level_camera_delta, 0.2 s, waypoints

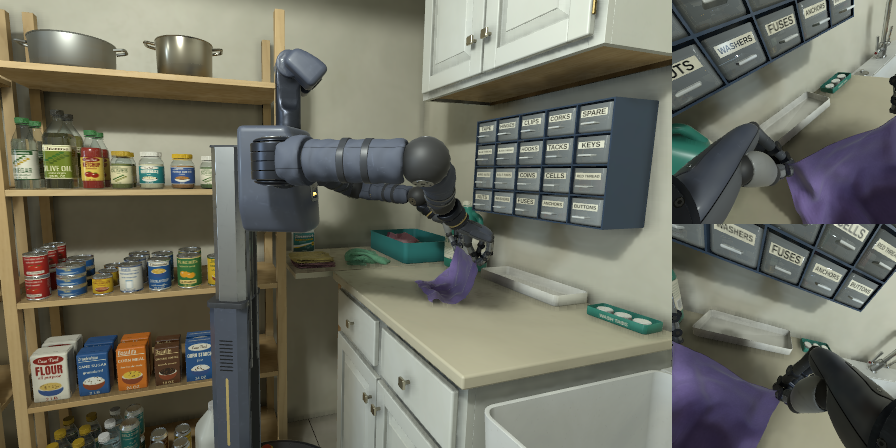R 407 241 1086, 13 95 29, 99 -13 -3, 0, tips 14 44 124, 22 50 126, 4 50 125, -13 47 122, -27 49 110. L 415 251 1288, 11 95 -30, -99 12 3, 0, tips 14 -42 125, 21 -52 126, 4 -49 126, -12 -47 121, -27 -49 109. Base. Camera 1286, 0 13 99, 100 -1 0

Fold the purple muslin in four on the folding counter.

R508505500500500498501t503514495i498490496m500496498 L506505499500500499500t503482494i498512495m501507497r500500500 B500500500
